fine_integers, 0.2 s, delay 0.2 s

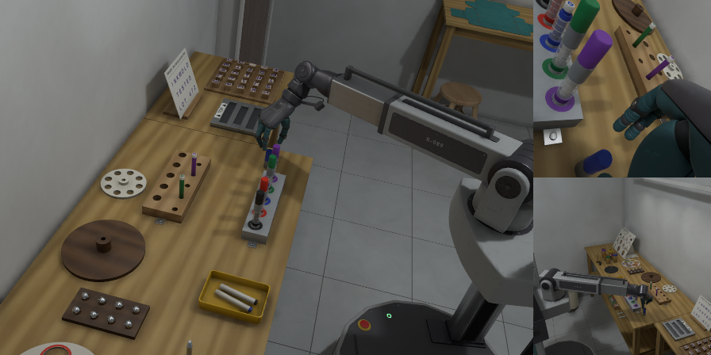R 612 -333 94, -1 0 -100, 81 59 -1, 46, tips 15 17 122, 23 78 123, 6 78 123, -8 32 78, -18 32 70. Camera 711 992 1021, -6 -78 -62, -99 -3 13
61199,-33332,9368,-14160,-28007,79,4570,1525,1724,12186,2336,7774,12300,592,7814,12299,-843,3172,7798,-1815,3215,7026

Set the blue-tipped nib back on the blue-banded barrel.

61196,-33498,4718,-14160,-28005,76,4574,1532,1665,12203,2335,7759,12299,588,7836,12303,-844,3107,7672,-1762,3266,7079
